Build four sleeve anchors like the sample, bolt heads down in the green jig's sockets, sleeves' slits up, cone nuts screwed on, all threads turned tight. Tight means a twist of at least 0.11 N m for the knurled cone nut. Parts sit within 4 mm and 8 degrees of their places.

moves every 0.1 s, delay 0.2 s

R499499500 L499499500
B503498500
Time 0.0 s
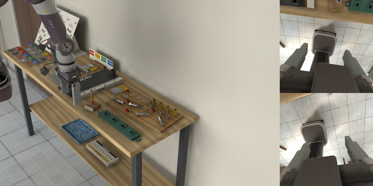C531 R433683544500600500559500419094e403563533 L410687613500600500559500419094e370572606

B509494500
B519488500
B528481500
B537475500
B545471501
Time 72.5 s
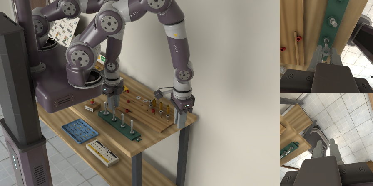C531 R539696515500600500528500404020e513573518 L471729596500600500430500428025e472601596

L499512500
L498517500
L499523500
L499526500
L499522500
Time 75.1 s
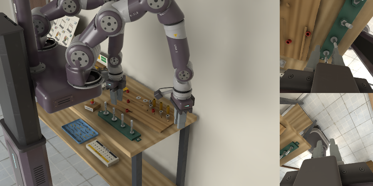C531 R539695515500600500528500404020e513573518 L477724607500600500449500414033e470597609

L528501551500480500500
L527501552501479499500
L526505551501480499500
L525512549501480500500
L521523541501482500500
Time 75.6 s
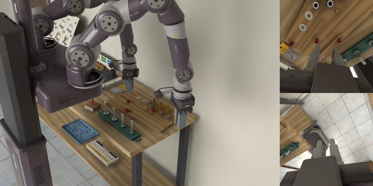C531 R539696515500600500528500404020e513573518 L491725633500600499483499401033e468603627

L515536528501484499500
L507540515501489499500
L502533507501494499500
L500520502
L499509500
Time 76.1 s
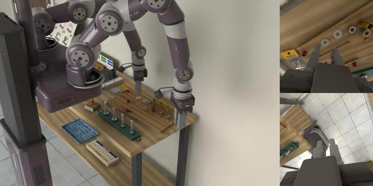C531 R539696515500600500528500404020e513573518 L500742648499600500510500401033e469623634

hold
hold
hold
hold
hold
L499502501
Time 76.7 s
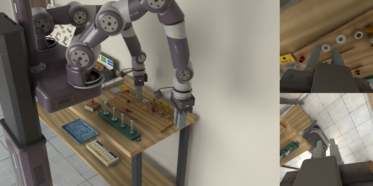C531 R539696515500600500528500404020e513573518 L500744648500600500511500401033e469625634

L499504501
L499505501
L499505501
L498505500
L498505500
L499503500
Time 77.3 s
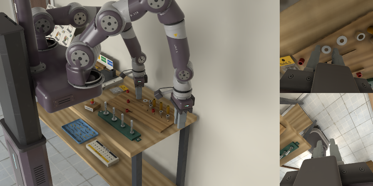C531 R539696515500600500528500404020e513573518 L500747649500600500511500401033e468628634

L499502500
L499501500
L499501500
L499501500
L499499500
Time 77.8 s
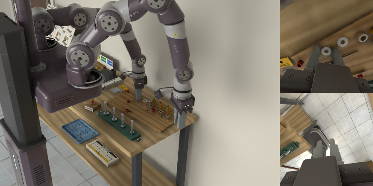C531 R539695515500600500528500404020e513573518 L500748649500600500511500401033e468630634

hold
hold
hold
hold
hold
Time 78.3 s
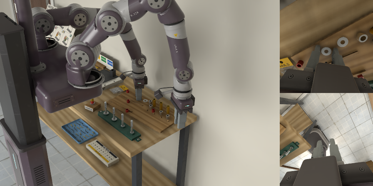C531 R539696515500600500528500404020e513573518 L500748649500600500511500401033e468630634

L499499500500500500486
hold
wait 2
L498498500
L498489500500500500494
L498479499
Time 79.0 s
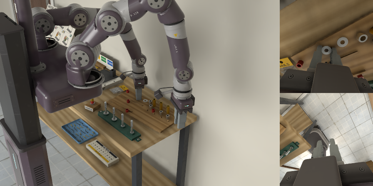C531 R539696515500600500528500404020e513573518 L500748649500600500511500401025e468630634

L497467491
L494461480
L490467465499500500500
L487479453
L485487447
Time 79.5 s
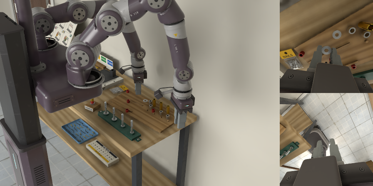C531 R539696515500600500528500404020e513573518 L498734643501600501511501401024e469612629

L485489445
L485490445
L485491445
L485491445
L486491446
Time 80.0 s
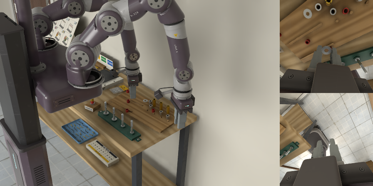C531 R539696515500600500528500404020e513573518 L491728616501600500511500401024e472602610

L486491447
L486492450
L489496460
L493499472
L496500486
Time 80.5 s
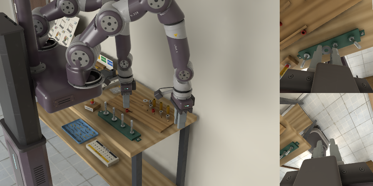C531 R539696515500600500528500404020e513573518 L484724589500600500510500401024e470597589

L498499495
hold
hold
L495503499
L492507498
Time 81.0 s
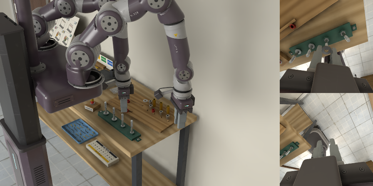C531 R539696515500600500528500404020e513573518 L483724584500600500511500401024e469597586

L492509498
L495507499
L497506500
L497506500
L498506500
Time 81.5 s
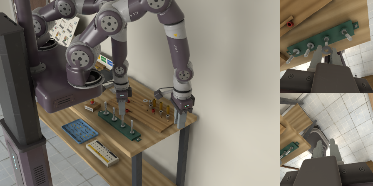C531 R539696515500600500528500404020e513573518 L481727583500600500511500401024e470601585

L499507500
L499511500
L499517500
Re501501500 L499523500e497524501
L499526500
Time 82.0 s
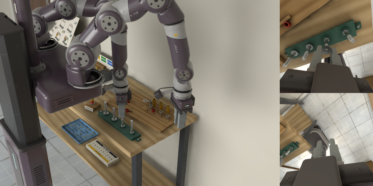C531 R539696515500600500528500404020e513573518 L481733583500600500511500401024e471607585

L499522500
L499517500
L499512500
L499507501
L499503501
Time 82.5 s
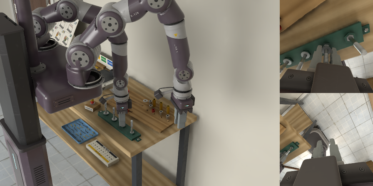C531 R539695515500600500528500404020e513573518 L481744583500600500511500401024e470618585

hold
hold
L499499500500500500510
L499499500500500500509
hold
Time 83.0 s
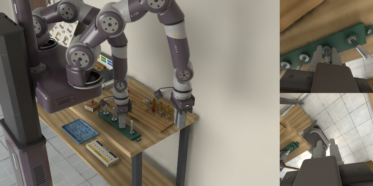C531 R539696515500600500528500404020e513573518 L481746583500600500511500401026e470619585

hold
L498498500
L498490500
L498480500
L499466501500501500500
L499457503500502500500
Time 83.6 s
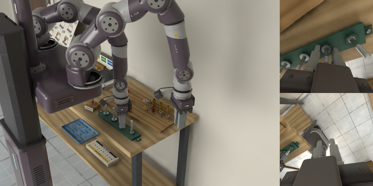C531 R539696515500600500528500404020e513573518 L481743583500600500511500401033e470615585

L505458514500504500500
L511466527500506500500
L517481539500507500500
L520493546500507501500
L522500549501507501500
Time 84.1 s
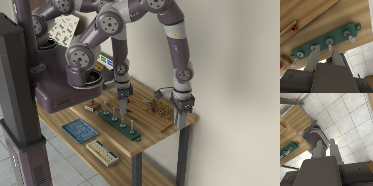C531 R539695515500600500528501404020e513573518 L485724593501600499503499400033e468598594

L523501549501507500500
L522501549501507499500
L522501550501507499500
L522502550501507500500
L523503549500507500500
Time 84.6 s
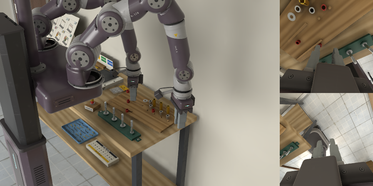C531 R539696515500600500528500404020e513573518 L496725615500600499491499400033e470603613

L522510547500507500500
L519520543501507499500
L513532530501506499500
L508539518501505499500
L503535508
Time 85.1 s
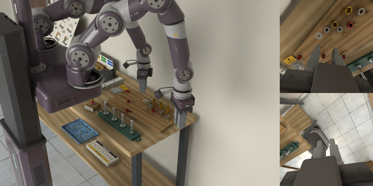C531 R539695515500600500528500404020e513573518 L508733639500600499478499402033e470618626

L500525503
L499513500
hold
hold
hold
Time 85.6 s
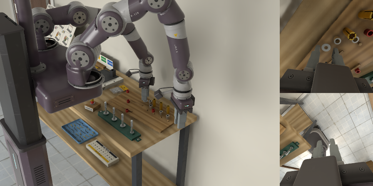C531 R539696515500600500528500404020e513573518 L509744641500600500476499403033e470630627

L499501500
L499503500
L498504500
L498505501
L499505501
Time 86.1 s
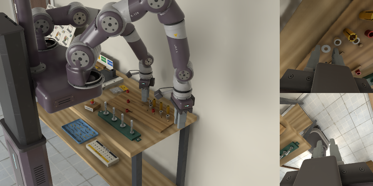C531 R539696515500600500528500404020e513573518 L509746641500600500476500403033e470631627

L499505500
L499504500
L499503500
hold
L499501500
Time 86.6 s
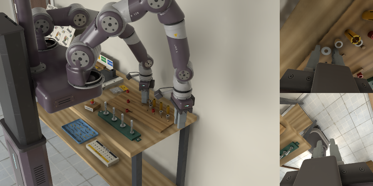C531 R539696515500600500528500404020e513573518 L509748641500600500476500403033e470634627

hold
L499499500
hold
hold
hold
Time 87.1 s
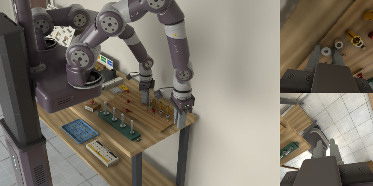C531 R539696515500600500528500404020e513573518 L509748641500600500476500403033e470635627

hold
hold
L498499500500500500486
hold
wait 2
L499497500
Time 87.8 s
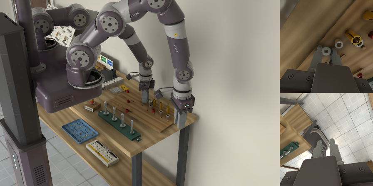C531 R539696515500600500528500404020e513573518 L509748641500600500476500403024e470635627

L499489500500500500495
L498479498
L497468492
L495463483
L492469468
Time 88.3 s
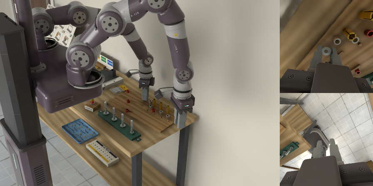C531 R539696515500600500528500404020e513573518 L509739639501600500476500403024e470626626

L490479456
L489487450
L489490448
L488492448
L488492448
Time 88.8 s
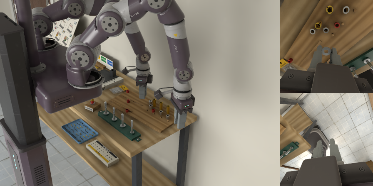C531 R539696515500600500528500404020e513573518 L505730618500600500476501403024e472610612

L488492448
L488492448
L488491448
L489492448
L489493450
